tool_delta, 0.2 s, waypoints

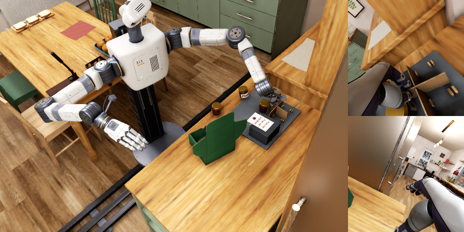R -258 936 712, 54 83 -15, 62 -51 -60, 96, tips 15 -12 123, 21 106 124, 4 106 125, -13 107 122, -28 104 102. L 408 1222 1119, 0 100 0, -70 0 -71, 0, tips 15 -39 124, 23 -51 126, 6 -54 125, -10 -40 63, -21 -40 57. Base. Camera 1288, -9 74 66, 99 12 0

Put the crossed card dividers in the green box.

R500500500t500500500i500500500r500500500l500500500 L500499500t502485495i498509497m500507497r500500498l501499498 B500500500
